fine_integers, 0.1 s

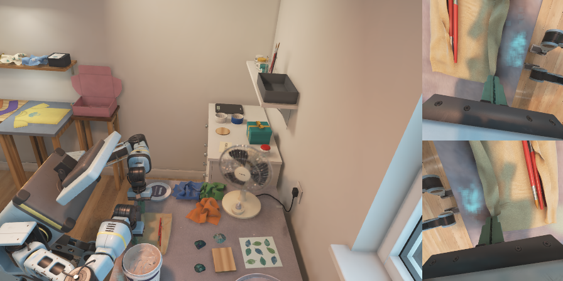R 478 -78 22, 9 15 -99, 100 0 9, 2. L 471 105 34, 9 -14 -99, -100 1 -9, 2. Base. Camera 786 -988 1129, 0 86 -52, 100 3 6
47808,-7772,2177,-21761,-21934,-2542,181,47097,10537,3363,21776,-22033,2518,177,0,0,0

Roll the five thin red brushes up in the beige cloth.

47773,-7795,1783,-21690,-21830,-2262,351,47062,10527,3247,21692,-21899,2282,333,-13,-3,0
